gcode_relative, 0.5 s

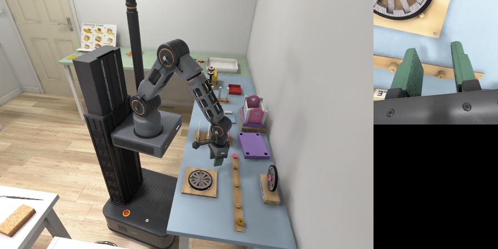R 447 -91 89, -1 -1 -100, -57 82 0, 37. Base. Camera 522 -782 785, -24 77 -59, 95 32 2

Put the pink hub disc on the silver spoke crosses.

G91 G1 X56.0 Y90.8 Z-16.0 A0.2 B0.1 C9.5 S37.0
